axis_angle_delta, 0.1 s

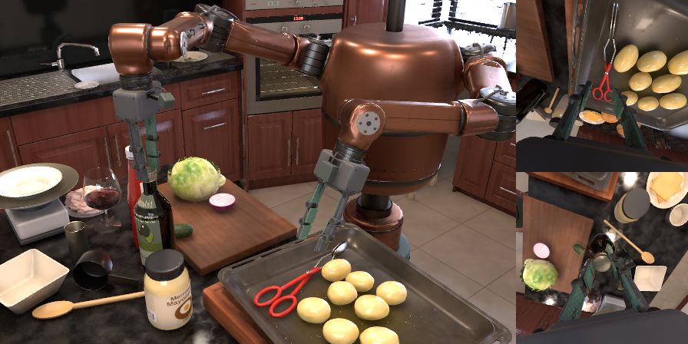R 655 -552 281, 0 1 -100, 98 -19 -1, 35. L 684 -186 156, 27 -31 -91, 70 71 -4, 46. Camera 1575 -156 766, -88 -15 -46, -16 99 -1

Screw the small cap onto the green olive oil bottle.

right position: -0.1 0.0 0.3; gripper: 2.0
left position: 0.3 0.5 -0.1; rotation: 0.21 -0.58 -0.78 3.5
